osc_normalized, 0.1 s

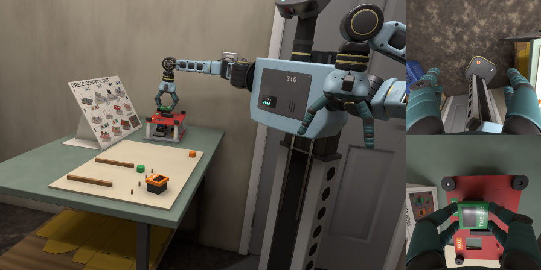R 145 -697 936, 0 -5 -100, -75 66 -3, 47, tips 19 -32 131, 19 32 131, -19 32 131, -19 -32 131. L 301 300 1092, 0 0 -100, 48 -88 0, 112, tips 19 66 131, 19 -66 131, -19 -66 131, -19 66 131. Base. Camera 894 606 1237, -59 -76 -28, -80 59 9

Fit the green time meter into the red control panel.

[0.001, -0.004, -0.008, 0.007, 0.001, 0.000, 0.42, 0.000, 0.000, 0.000, 0.000, 0.000, 0.000, 0.000, 0.000, 0.000, 0.000, 0.000, 0.000, 0.000, 0.000, 0.000, 0.000, 0.000, 0.000, -1.00, 0.000, 0.000, 0.000, 0.000, 0.000, 0.000, 0.000, 0.000, 0.000, 0.000, 0.000, 0.000, 0.000, 0.000, 0.000]
